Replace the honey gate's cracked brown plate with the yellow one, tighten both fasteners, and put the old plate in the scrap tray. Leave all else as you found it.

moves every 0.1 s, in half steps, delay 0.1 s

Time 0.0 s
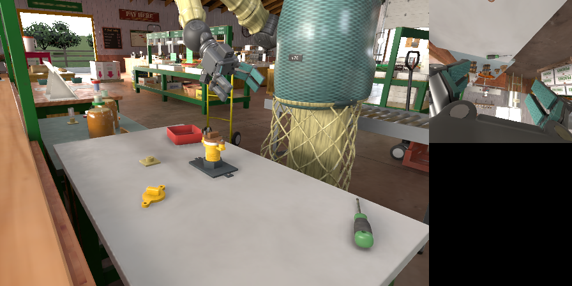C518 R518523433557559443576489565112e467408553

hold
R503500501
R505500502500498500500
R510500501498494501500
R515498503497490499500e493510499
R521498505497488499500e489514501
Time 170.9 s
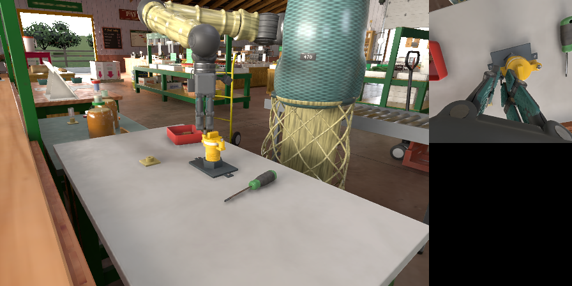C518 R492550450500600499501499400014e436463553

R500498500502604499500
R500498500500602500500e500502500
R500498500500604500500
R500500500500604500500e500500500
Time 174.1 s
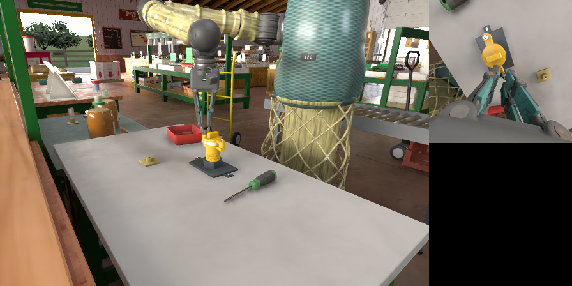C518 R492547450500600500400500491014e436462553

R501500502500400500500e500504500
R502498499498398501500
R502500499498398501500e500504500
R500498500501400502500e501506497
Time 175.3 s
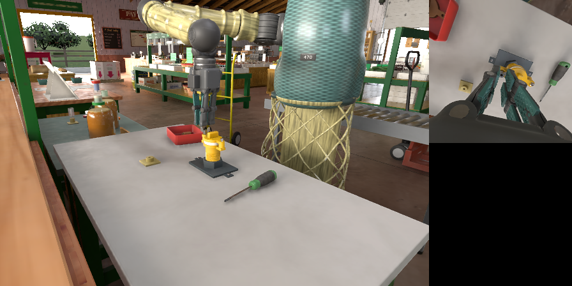C518 R492547450500600499572500430014e436463554

R502508499500426500500
R500524500500456500500
R500520500500482500500
hold
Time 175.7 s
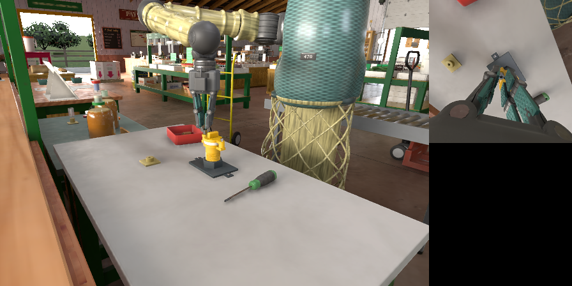C518 R492550450500600500598500478014e436464553

R503500501500500500500
hold
R500500500500502500500
R500500500500534500500
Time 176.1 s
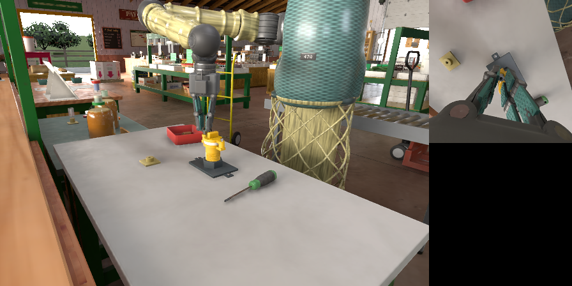C518 R492551450500600500598500481014e436465553

R502500499500576500500e500502500
R502500499500600500500
R502500499500604500500e500500500
R500498500500604500500e500504500
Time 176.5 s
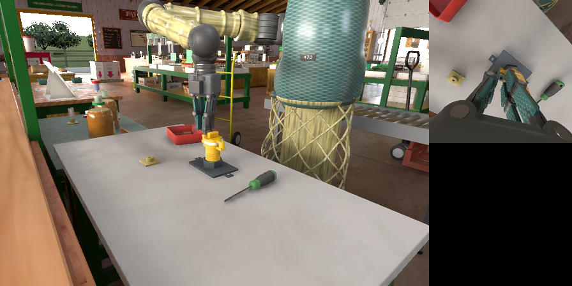C518 R492551450500600500579500438014e436465553

R500500500500602500500
R500500500500600500500e500498500
R502500499500600500500e501504497
R502500499500602500500
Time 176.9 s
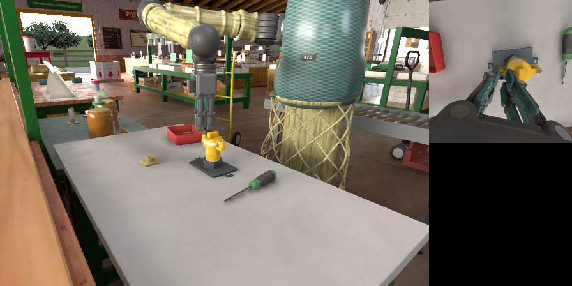C518 R492551450500600500514500401014e436464553

R500500500500600500500e500500500
R500500500500600500500
R500500500500600500500e500504500
R500498500500600500500
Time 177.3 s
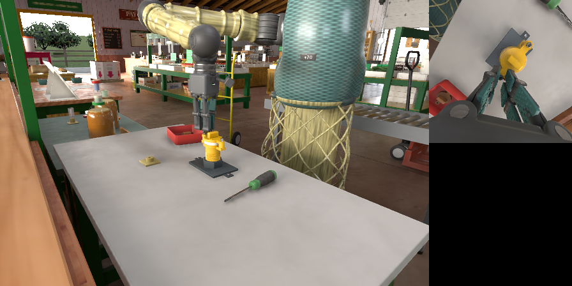C518 R492551450500600500443500418014e436464553

R501500502499600498500e499502503
R502498499499600498500e500500500
R502500499500600500500e501502497
R500500500500602500500
